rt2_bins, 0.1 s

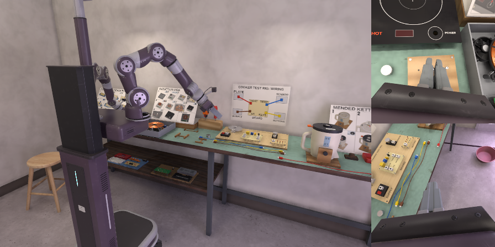R 366 -520 251, 32 -64 -70, -89 -45 1, 0. L 585 347 81, 64 -13 -76, -22 -98 -1, 8. Base. Camera -791 -884 575, 85 43 -29, 45 -90 -1

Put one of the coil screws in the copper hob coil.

0 128 128 128 128 128 128 255 125 111 133 128 128 120 255 128 128 128
